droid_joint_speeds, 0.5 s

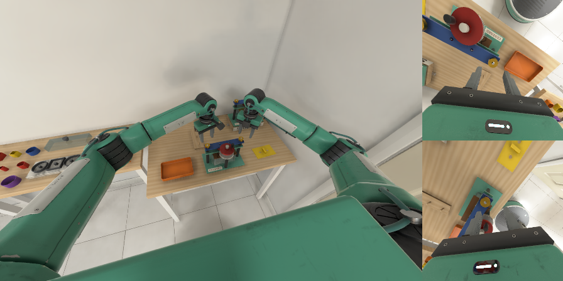R joints 50 47 -48 97 -115 103 83, 600 -324 1046, -1 0 -100, -71 -70 0, 50. L joints 72 -1 -79 68 -112 93 -92, 620 -117 1046, 2 0 -100, -35 94 -1, 50. Torso joints 798. Base. Camera 133 -21 1586, 64 -16 -75, -24 -97 0

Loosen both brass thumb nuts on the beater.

[0.02, -0.08, 0.04, -0.11, -0.05, 0.04, 0.79, 0.54, 0.00, 0.00, 0.00, 0.00, 0.00, 0.00, 0.00, 0.54, -0.003, 0.000, 0.000, 0.000]
